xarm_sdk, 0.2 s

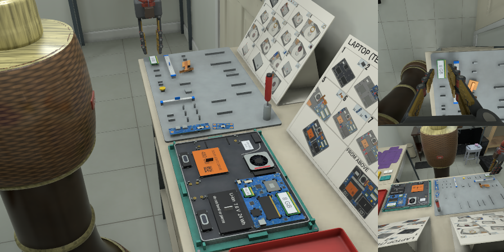R 370 443 913, 0 0 -100, 100 9 0, 38. Camera 384 -1005 1539, 6 82 -56, 99 -10 -5
arm.set_servo_cartesian([370.5, 443.5, 913.2, -179.8, -0.2, 95.2])
arm.set_gripper_position(246)

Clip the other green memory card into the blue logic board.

arm.set_servo_cartesian([370.6, 443.9, 902.4, -179.8, -0.2, 95.2])
